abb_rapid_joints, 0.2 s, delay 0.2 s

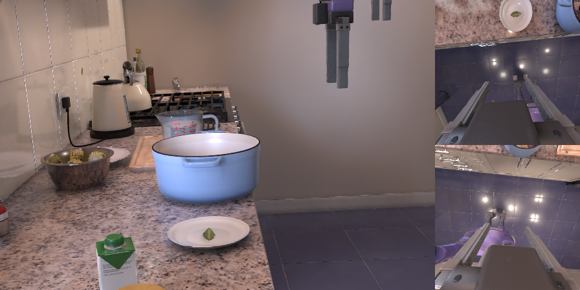R joints -6 3 33 -1 83 6, 318 -146 428, 0 0 -100, 0 -100 0, 80. L joints 3 27 45 0 82 -3, 500 206 322, 1 0 -100, 0 -100 0, 80. Torso joints 294. Camera 720 1223 439, 0 -98 -22, -100 1 -5
T_ROB_R: MoveAbsJ [-6.0,3.5,32.6,-0.8,82.7,6.1], vmax, fine, tool0;
T_ROB_R: g_MoveTo 80.0;
T_ROB_L: MoveAbsJ [3.4,27.1,45.5,0.4,82.0,-3.5], vmax, fine, tool0;
T_ROB_L: g_MoveTo 80.0;
Set_torso [294.3];

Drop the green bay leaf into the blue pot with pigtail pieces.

T_ROB_L: MoveAbsJ [1.1,28.5,57.5,0.4,75.6,-0.7], vmax, fine, tool0;
